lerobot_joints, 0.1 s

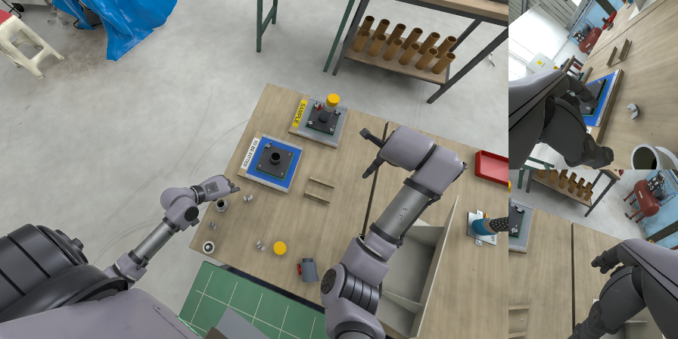R joints 35 -9 87 158 94 -166, 621 -128 317, -13 -4 -99, 94 -33 -11, 96, tips 15 -12 123, 26 105 124, 5 106 125, -16 106 122, -40 102 103. L joints -30 9 115 39 -35 -52, 340 245 102, 35 0 -94, -77 57 -29, 40, tips 15 -9 125, 24 -84 126, 5 -44 74, -11 -40 66, -27 -38 59. Torso joints 656. Base. Camera 206 32 924, 30 21 -93, 57 -82 0
{"right_j1.pos": 34.7, "right_j2.pos": -9.0, "right_j3.pos": 87.3, "right_j4.pos": 158.1, "right_j5.pos": 93.7, "right_j6.pos": -166.3, "right_grip.pos": 100, "right_thumb_x.pos": 15.0, "right_thumb_y.pos": -12.1, "right_thumb_z.pos": 123.1, "right_index_x.pos": 25.9, "right_index_y.pos": 105.4, "right_index_z.pos": 124.4, "right_middle_x.pos": 5.0, "right_middle_y.pos": 106.3, "right_middle_z.pos": 125.3, "right_ring_x.pos": -16.1, "right_ring_y.pos": 106.2, "right_ring_z.pos": 121.7, "right_little_x.pos": -39.7, "right_little_y.pos": 102.0, "right_little_z.pos": 103.2, "left_j1.pos": -30.3, "left_j2.pos": 9.4, "left_j3.pos": 114.7, "left_j4.pos": 38.6, "left_j5.pos": -34.8, "left_j6.pos": -52.0, "left_grip.pos": 42, "left_thumb_x.pos": 15.1, "left_thumb_y.pos": -8.7, "left_thumb_z.pos": 124.6, "left_index_x.pos": 23.9, "left_index_y.pos": -84.0, "left_index_z.pos": 125.7, "left_middle_x.pos": 5.0, "left_middle_y.pos": -43.6, "left_middle_z.pos": 74.0, "left_ring_x.pos": -11.3, "left_ring_y.pos": -40.2, "left_ring_z.pos": 66.0, "left_little_x.pos": -27.1, "left_little_y.pos": -37.8, "left_little_z.pos": 59.1, "t1.pos": 656.4, "forward.pos": 0.0, "left.pos": 0.0, "turn_left.pos": 0.0}

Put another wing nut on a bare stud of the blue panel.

{"right_j1.pos": 34.7, "right_j2.pos": -9.0, "right_j3.pos": 87.3, "right_j4.pos": 158.0, "right_j5.pos": 93.6, "right_j6.pos": -166.3, "right_grip.pos": 100, "right_thumb_x.pos": 15.0, "right_thumb_y.pos": -12.0, "right_thumb_z.pos": 123.1, "right_index_x.pos": 25.9, "right_index_y.pos": 105.4, "right_index_z.pos": 124.4, "right_middle_x.pos": 5.0, "right_middle_y.pos": 106.3, "right_middle_z.pos": 125.3, "right_ring_x.pos": -16.1, "right_ring_y.pos": 106.2, "right_ring_z.pos": 121.8, "right_little_x.pos": -39.7, "right_little_y.pos": 102.0, "right_little_z.pos": 103.2, "left_j1.pos": -35.3, "left_j2.pos": 10.2, "left_j3.pos": 117.4, "left_j4.pos": 42.0, "left_j5.pos": -34.0, "left_j6.pos": -64.7, "left_grip.pos": 42, "left_thumb_x.pos": 15.2, "left_thumb_y.pos": -8.8, "left_thumb_z.pos": 124.6, "left_index_x.pos": 24.0, "left_index_y.pos": -84.1, "left_index_z.pos": 125.7, "left_middle_x.pos": 5.0, "left_middle_y.pos": -43.6, "left_middle_z.pos": 74.1, "left_ring_x.pos": -11.4, "left_ring_y.pos": -39.6, "left_ring_z.pos": 65.8, "left_little_x.pos": -27.2, "left_little_y.pos": -38.0, "left_little_z.pos": 58.9, "t1.pos": 656.4, "forward.pos": -0.1, "left.pos": -0.1, "turn_left.pos": 0.0}
